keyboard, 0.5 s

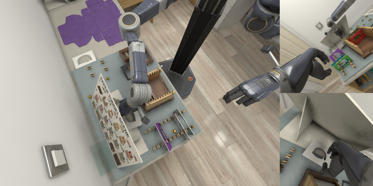R -48 691 136, 26 96 11, -91 28 -32, 20, tips 16 22 106, 17 71 107, 6 44 74, -10 41 66, -21 39 59. L 364 512 154, -24 94 -23, 89 31 33, 22, tips 15 -28 124, 24 -66 126, 7 -65 125, -10 -40 66, -21 -39 59. Base. Camera 813, -1 94 33, 100 1 0

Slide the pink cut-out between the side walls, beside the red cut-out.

R> d8 f41 s1 i1 z2 thumb 0 1 0 index 0 -1 0 L> x1
